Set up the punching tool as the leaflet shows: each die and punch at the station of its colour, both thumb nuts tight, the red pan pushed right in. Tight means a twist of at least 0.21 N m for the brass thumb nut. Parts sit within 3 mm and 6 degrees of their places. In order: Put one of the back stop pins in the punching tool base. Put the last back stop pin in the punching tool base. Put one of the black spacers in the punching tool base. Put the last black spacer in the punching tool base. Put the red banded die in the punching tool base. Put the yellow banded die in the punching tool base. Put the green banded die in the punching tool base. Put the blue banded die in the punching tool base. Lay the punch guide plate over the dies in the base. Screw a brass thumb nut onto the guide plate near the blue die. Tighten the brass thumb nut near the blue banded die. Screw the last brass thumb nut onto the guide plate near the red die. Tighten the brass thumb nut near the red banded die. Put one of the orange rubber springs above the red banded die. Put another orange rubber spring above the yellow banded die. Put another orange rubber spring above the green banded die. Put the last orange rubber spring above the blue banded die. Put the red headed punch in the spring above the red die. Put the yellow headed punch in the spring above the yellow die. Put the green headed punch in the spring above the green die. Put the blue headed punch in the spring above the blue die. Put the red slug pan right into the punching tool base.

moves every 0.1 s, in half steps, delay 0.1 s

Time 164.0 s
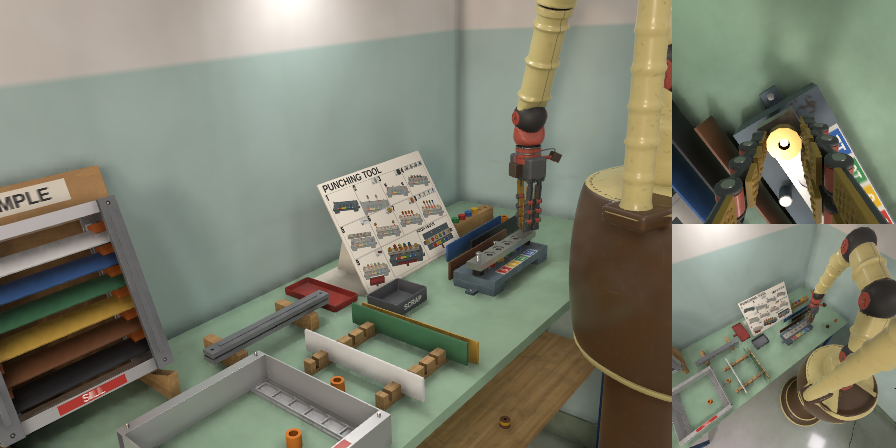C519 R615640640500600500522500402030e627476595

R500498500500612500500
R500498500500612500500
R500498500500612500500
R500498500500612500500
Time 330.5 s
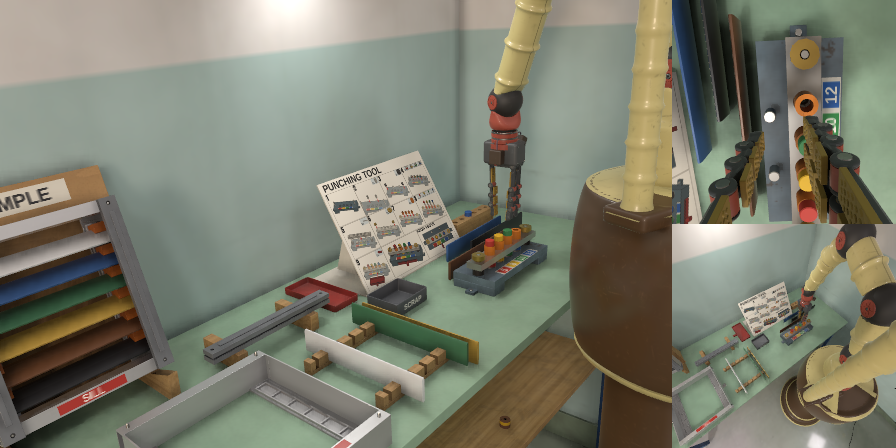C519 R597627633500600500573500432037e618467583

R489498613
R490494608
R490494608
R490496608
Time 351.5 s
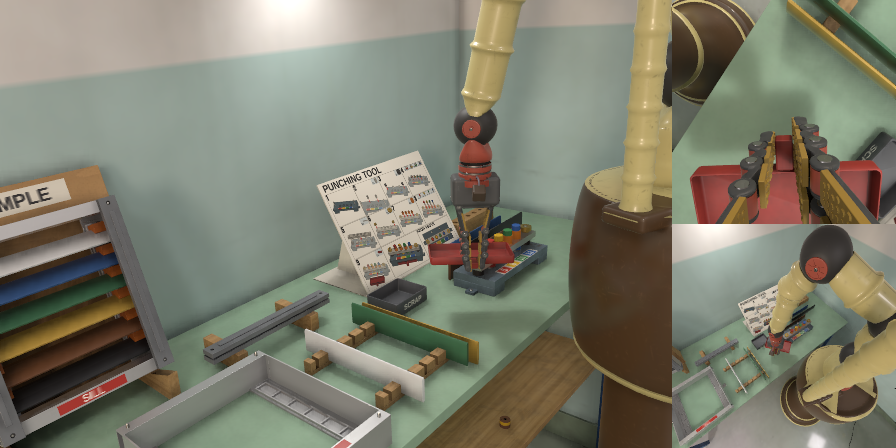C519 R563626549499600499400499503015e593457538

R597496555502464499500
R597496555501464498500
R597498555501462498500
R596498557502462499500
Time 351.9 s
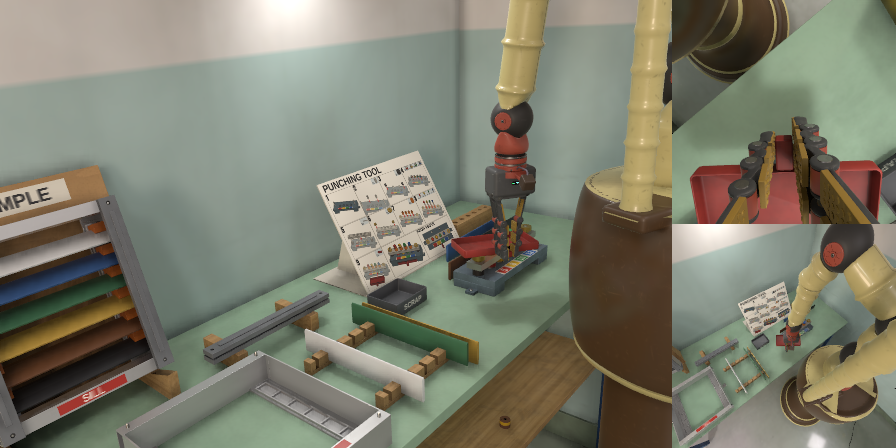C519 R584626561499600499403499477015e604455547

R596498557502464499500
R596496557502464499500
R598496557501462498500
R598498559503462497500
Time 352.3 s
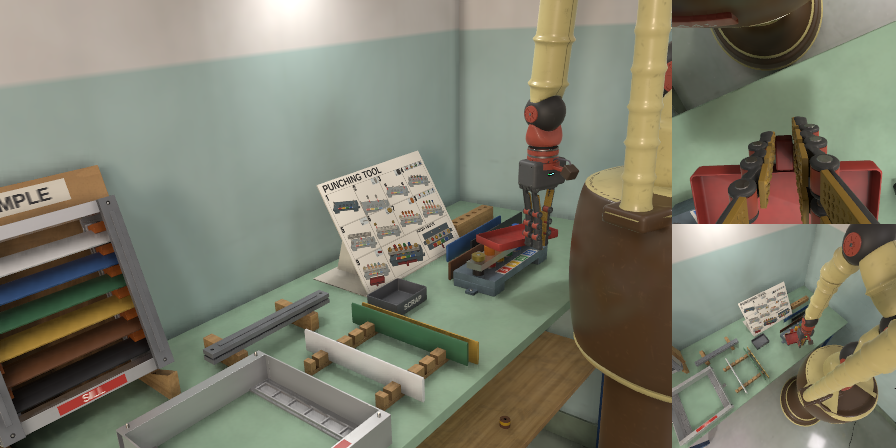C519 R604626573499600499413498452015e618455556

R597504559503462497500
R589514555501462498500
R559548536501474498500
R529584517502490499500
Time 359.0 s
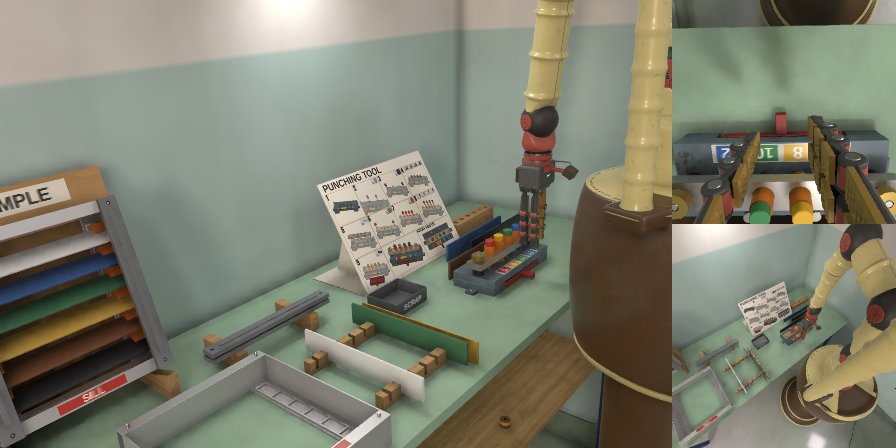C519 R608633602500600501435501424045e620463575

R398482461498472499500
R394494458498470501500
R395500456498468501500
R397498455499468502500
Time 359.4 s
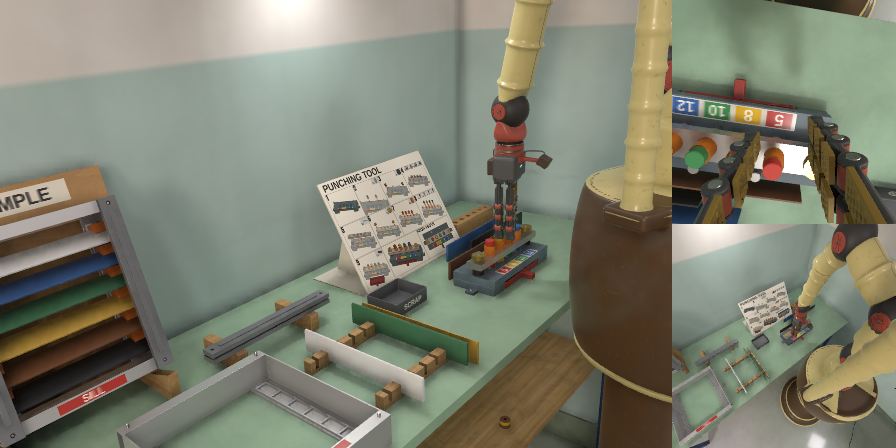C519 R588627595501600501450501413045e610460566

R397496455499470502500
R395496458499470502500
R395498458499470502500
R395500458499468502500
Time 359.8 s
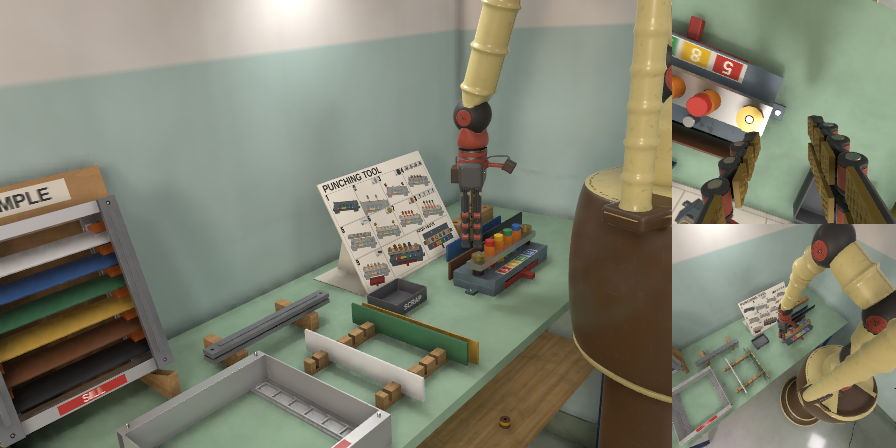C519 R566627586501600501471501404045e597462558

R395498458499468502500
R395498458499470502500
R395498458499470502500
R395498458499470502500
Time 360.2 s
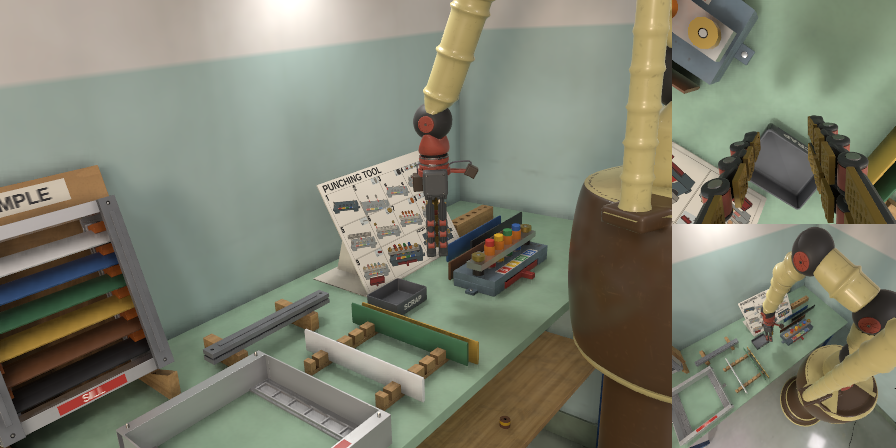C519 R543628577501600501494501400045e585465552

R395498456499468502500
R393496456499468502500
R395498458499470502500
R395498458499470502500
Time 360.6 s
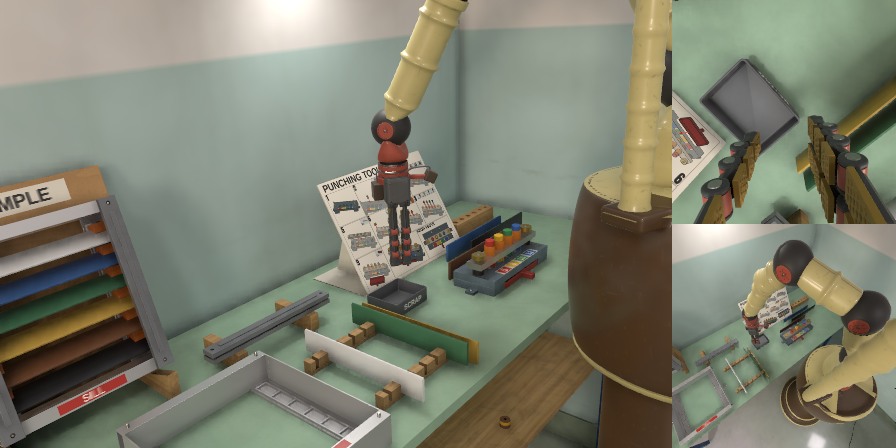C519 R520627568501600501516501401045e574471545

R397498457499470502500
R397496457499470502500
R397496457499470502500
R395496458499470502500
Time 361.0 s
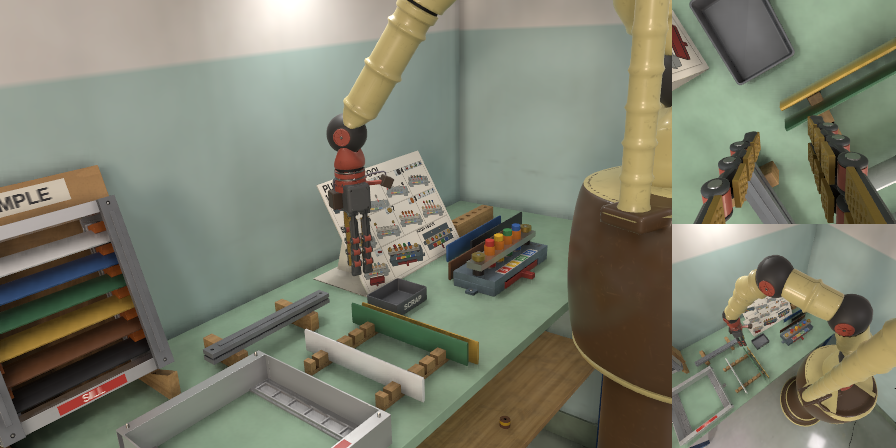C519 R497628559501600500538500407045e563479540

R398496459499470502500
R398496459499470502500
R398496459499470502500
R400500459501470504500
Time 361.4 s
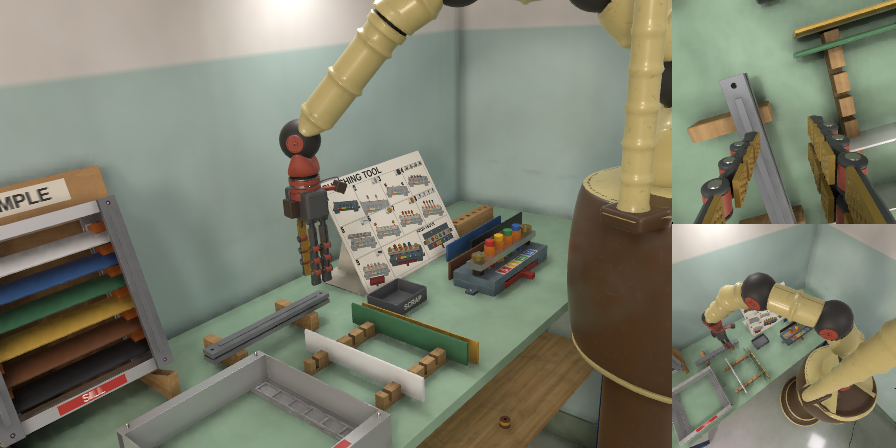C519 R474628550501600500558499418045e553490535

R414520463501474504500
R435540472499480502500
R465546485499490502500
R491540496
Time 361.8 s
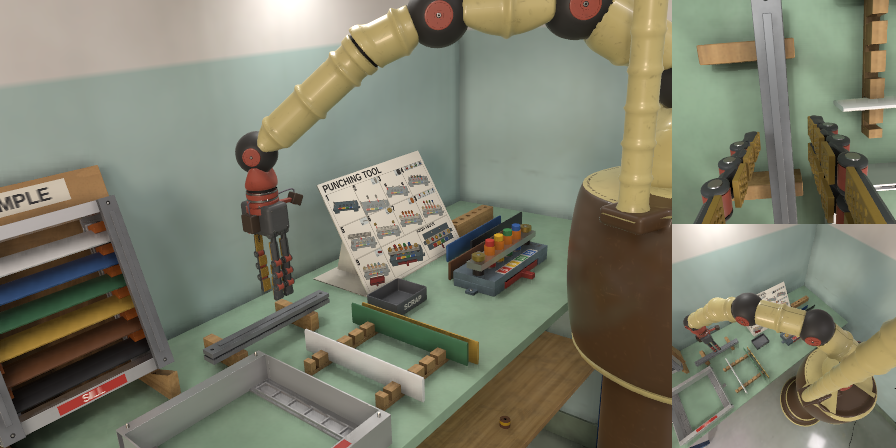C519 R455632543501600500572499431045e543506530

R504526501501500504500
R506512500
R504502499
hold
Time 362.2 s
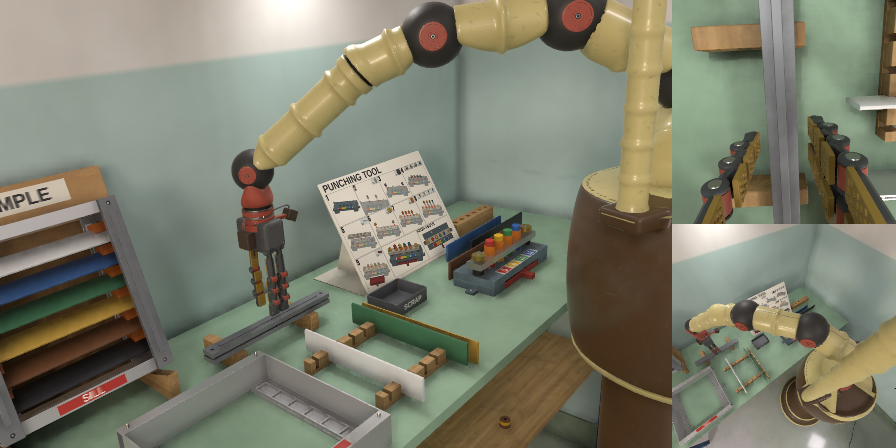C519 R453639542500600500573500432045e542512530

hold
hold
R504496499
hold
R506494498
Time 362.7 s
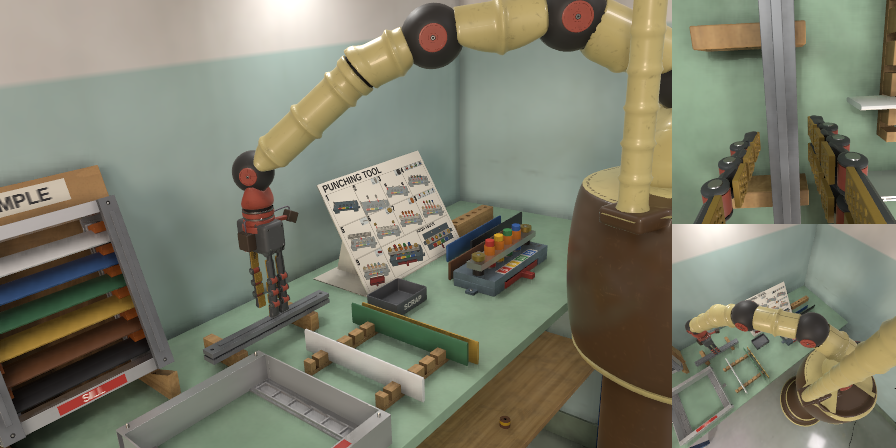C519 R453640542500600500573500432045e542512530

R506494498
hold
hold
hold
R502514501
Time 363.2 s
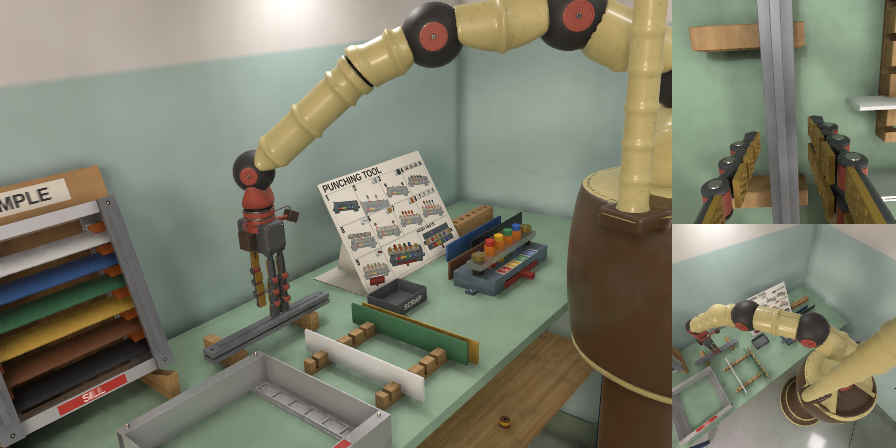C519 R453639542500600500573500432045e542512530

R501532502
R501536502
R498520501
R504506499
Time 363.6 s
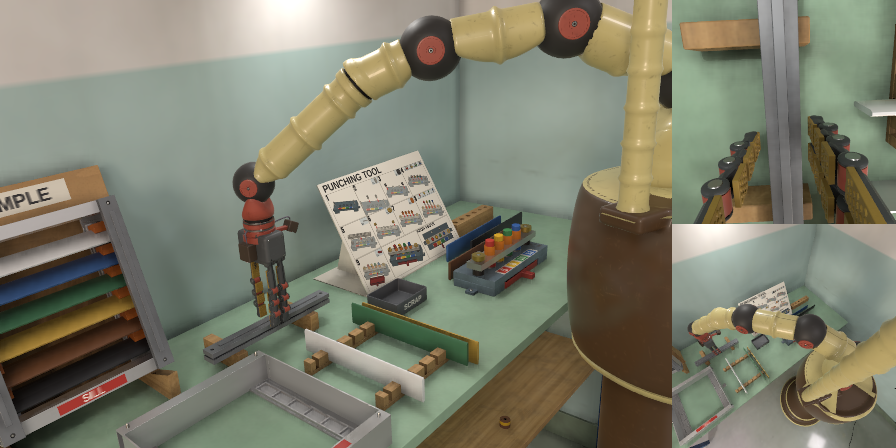C519 R453646543500600500573500432045e541517530

hold
hold
R504496499
R502498499500498500500
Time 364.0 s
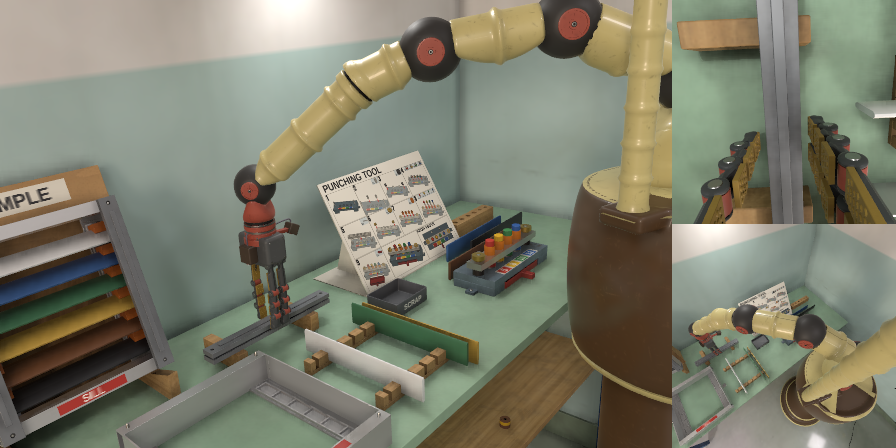C519 R453647543500600500573500432045e541518530

hold
R504496499500500500460
R504494499500500500460
R504494499500500500460
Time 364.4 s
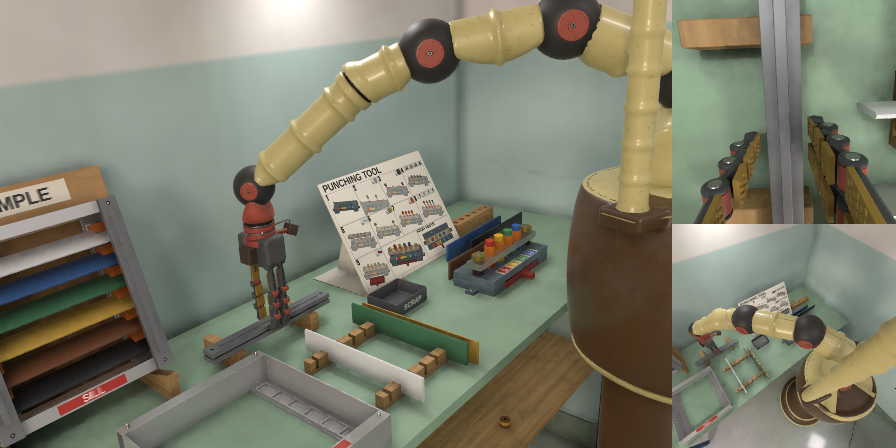C519 R453647543500600500574500432045e541519530

hold
hold
R504496499501500502460
R504496499501500502465
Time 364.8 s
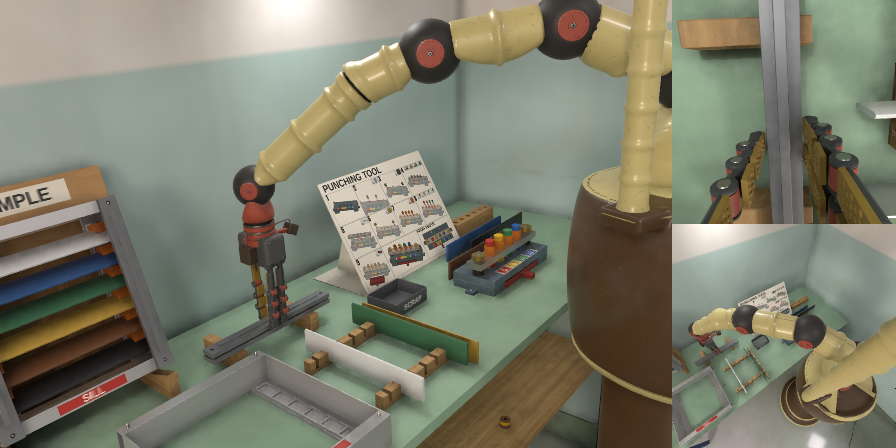C519 R453647543500600500574500432032e541519531

hold
hold
hold
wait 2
R490486511
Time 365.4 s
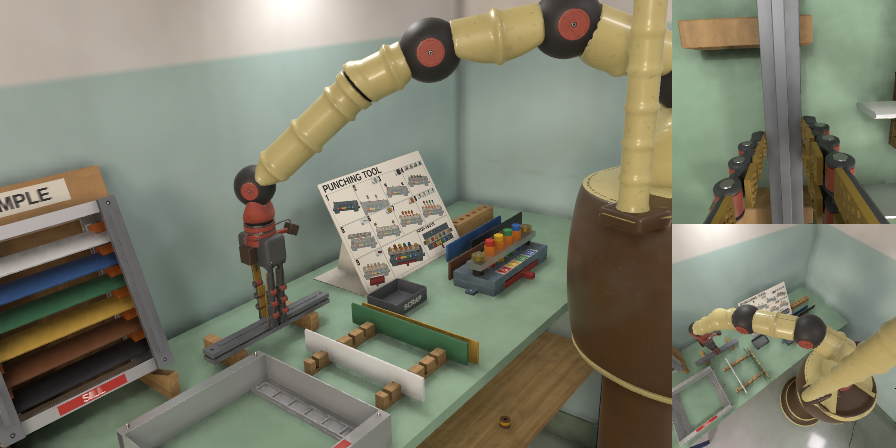C519 R453647543500600500574500432032e541518530

R477480523
R462482535
R457492541
R462502537
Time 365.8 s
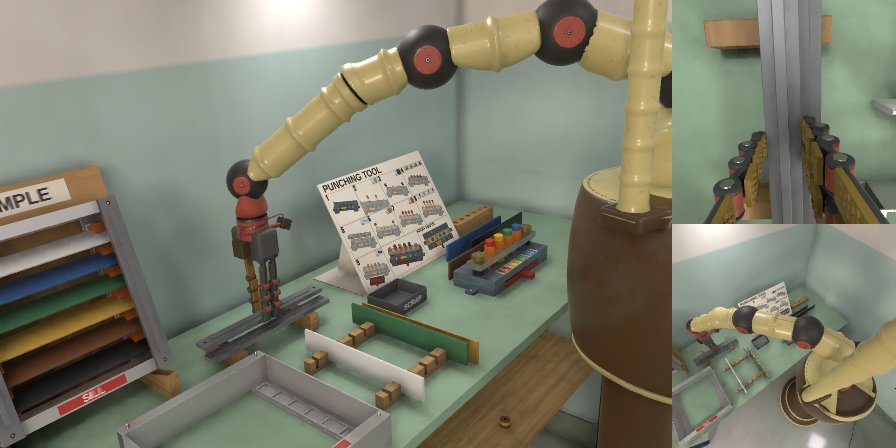C519 R448645547500600500574500432032e539523533

R474510528
R489516513501500502500
R501516502
R507510496
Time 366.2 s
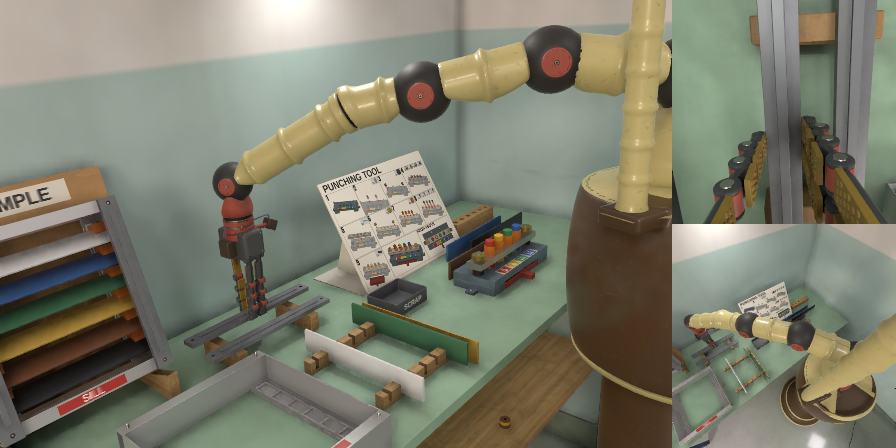C519 R441648554501600500573500432032e538538536

R507504496
hold
hold
hold
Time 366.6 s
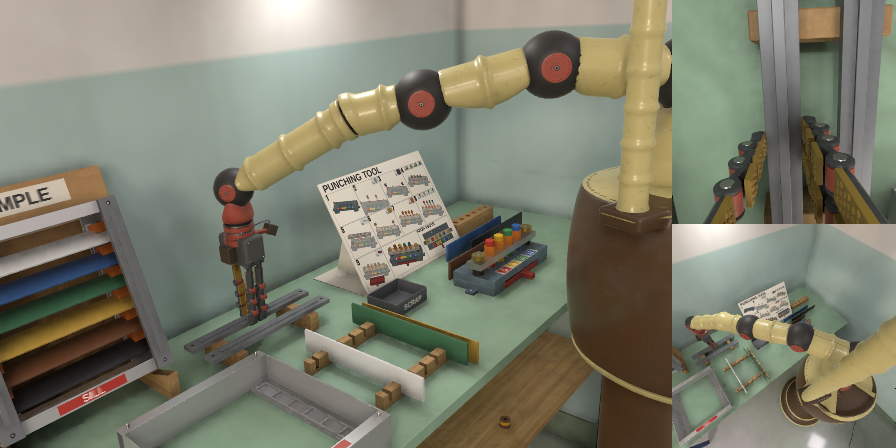C519 R441650553500600500573500432032e538540536

R508496500500500500511
hold
hold
R508496498
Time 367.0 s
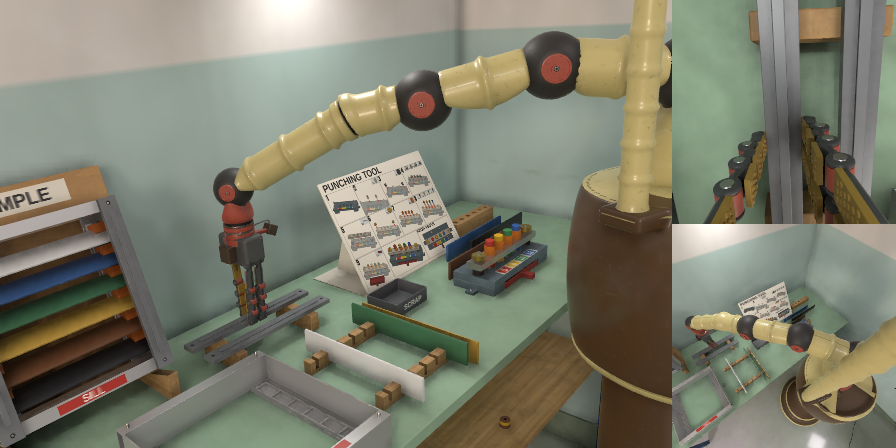C519 R441650554500600500573500432032e538540536

hold
hold
hold
hold
hold
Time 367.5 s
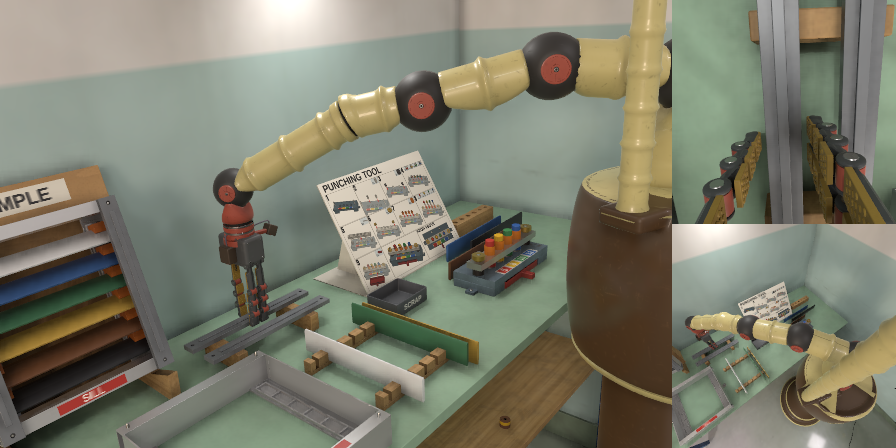C519 R441650554500600500573500432043e538541536

hold
R508476498
R510454497
R511428493
R519418487
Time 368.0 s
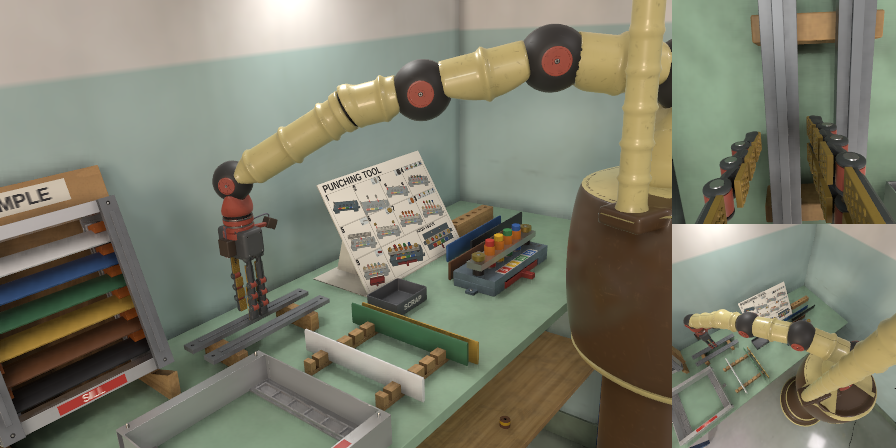C519 R441645553500600500573500432043e538536536

R531414477
R539416469
R542422464
R537430467
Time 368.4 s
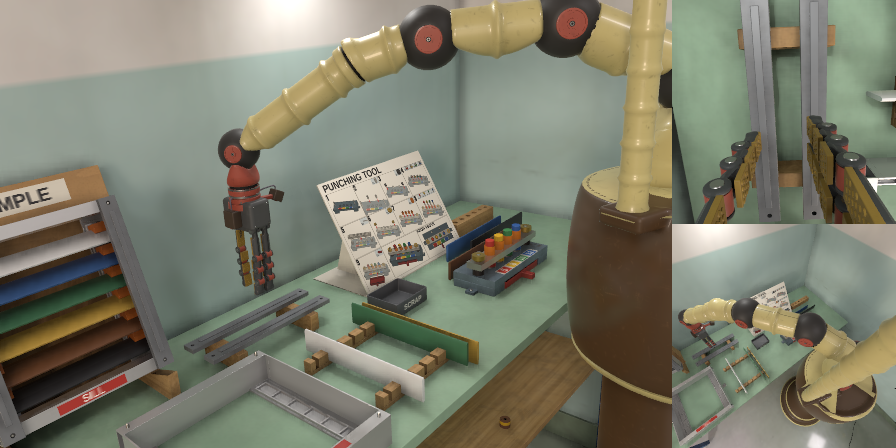C519 R447628548499600500574501432043e541513533

R531446475
R523460484
R512478491
R505490497
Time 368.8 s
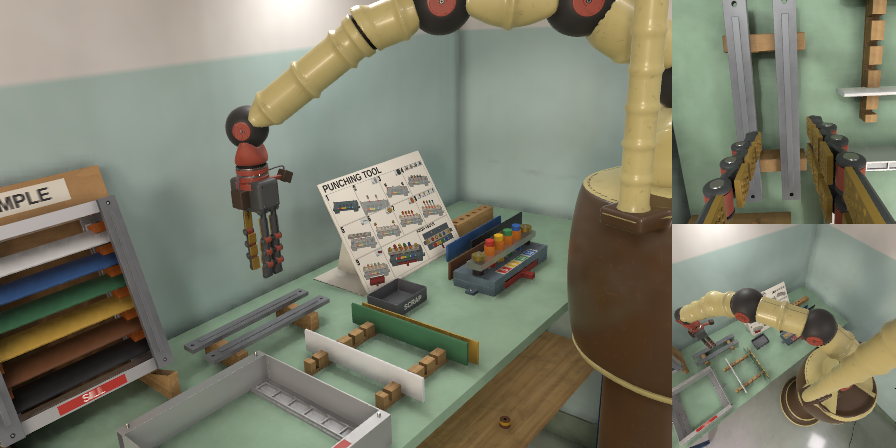C519 R452618543499600500573501432043e545499530

hold
hold
hold
hold
hold
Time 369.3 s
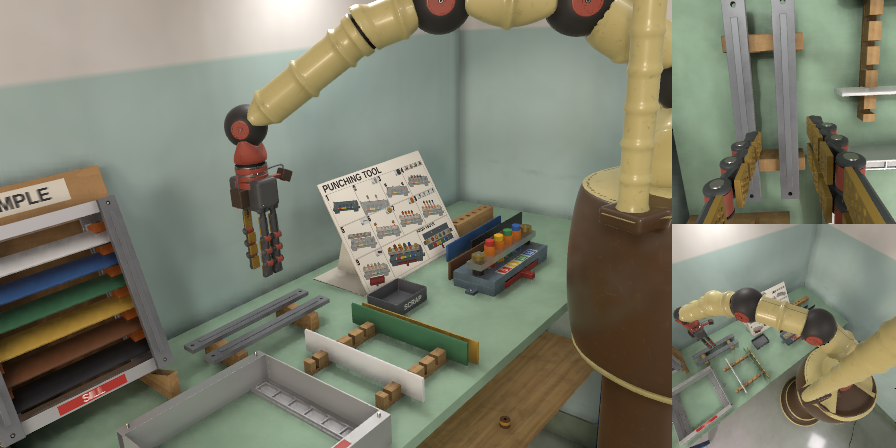C519 R452618543500600500573500432043e545498530

hold
hold
hold
hold
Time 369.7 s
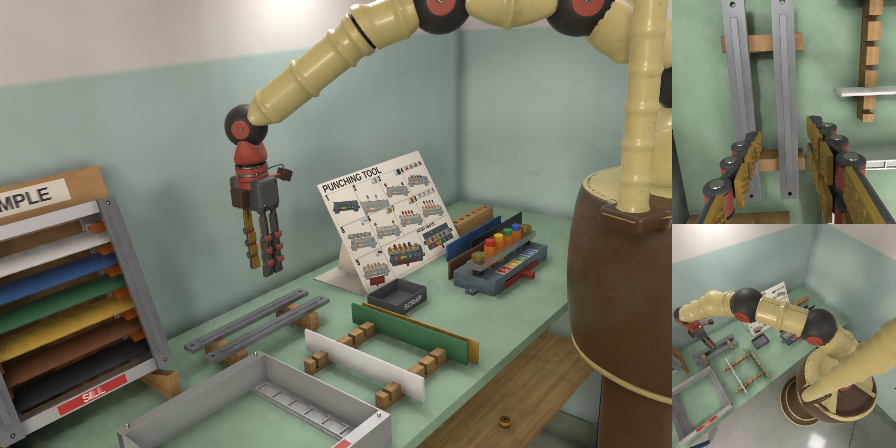C519 R452618543500600500573500432043e545498530

hold
hold
hold
hold
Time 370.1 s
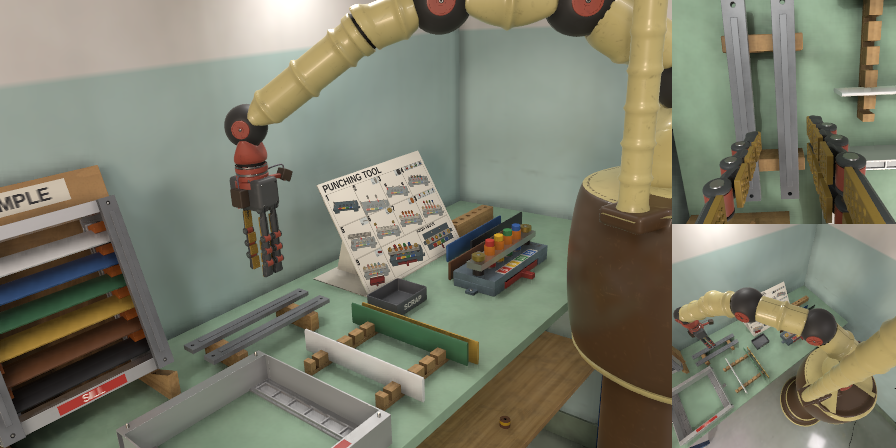C519 R452618543500600500573500432043e545498530

done
